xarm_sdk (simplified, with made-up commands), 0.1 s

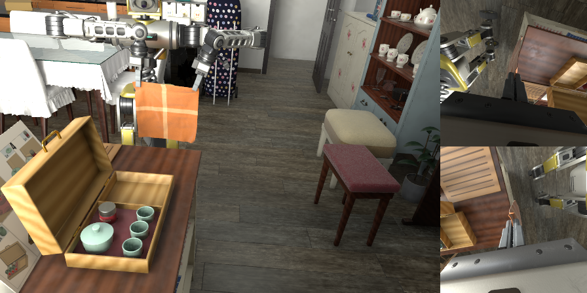R 314 -3 277, 1 -7 -100, -99 12 -1, 2. L 342 230 279, -4 -33 -94, 99 -12 0, 2. Base. Camera 1645 204 726, -87 10 -48, 8 100 6
right.set_servo_cartesian([313.9, -3.4, 277.3, -179.2, -3.9, -97.1])
right.set_gripper_position(17)
left.set_servo_cartesian([341.6, 229.7, 278.7, -179.7, 19.2, 83.4])
left.set_gripper_position(14)
base.move(0.0, 0.0, 0.0)

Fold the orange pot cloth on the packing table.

right.set_servo_cartesian([312.2, -5.5, 277.9, -179.7, -4.8, -96.8])
right.set_gripper_position(42)
left.set_servo_cartesian([341.8, 232.2, 277.3, -179.9, 18.9, 83.0])
left.set_gripper_position(0)
